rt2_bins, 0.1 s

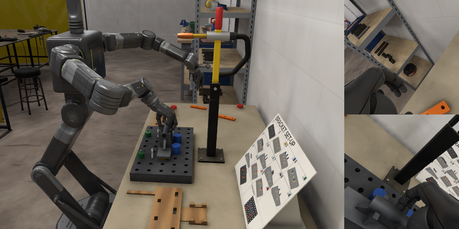R 413 -144 96, 0 0 -100, 100 -2 0, 22, tips 15 27 124, 23 64 125, 6 64 125, -10 43 56, -22 42 51. L 572 471 103, 0 2 -100, -38 -92 -2, 36, tips 15 -21 124, 24 -72 126, 6 -72 125, -10 -40 66, -21 -39 60. Base. Camera 519 -1345 670, -6 92 -39, 100 7 0

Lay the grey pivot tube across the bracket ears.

0 128 128 128 128 128 128 237 128 128 128 128 128 128 128 128 128 128 128 128 128 128 128 128 128 128 128 128 128 160 128 128 128 128 128 128 128 128 128 128 128 128 128 128 128 128 128 128
